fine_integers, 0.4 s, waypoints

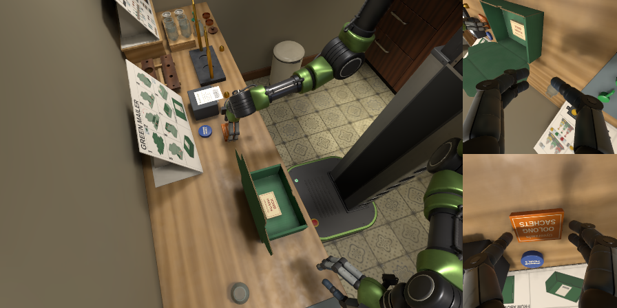R 527 -252 815, 17 0 -98, 3 100 0, 90, tips 0 -54 146, 12 53 147, -12 54 147. L 419 345 951, 44 -57 -70, 2 78 -62, 34, tips 0 26 145, 12 -25 146, -12 -25 147. Base. Camera 629 297 1619, -9 -47 -88, -97 25 -4
52738,-25202,81514,440,29660,-7,9014,0,-5353,14573,1151,5325,14681,-1152,5417,14676,41862,34450,95068,-1778,25444,-8967,3412,0,2634,14521,1151,-2491,14648,-1152,-2483,14662,0,0,0

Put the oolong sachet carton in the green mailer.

52686,-25360,79633,441,29643,-3,6643,0,-4323,14574,1151,4381,14668,-1151,4681,14698,41872,34459,95063,-1777,25443,-8965,3441,0,2639,14516,1152,-2549,14641,-1152,-2492,14657,2,9,3
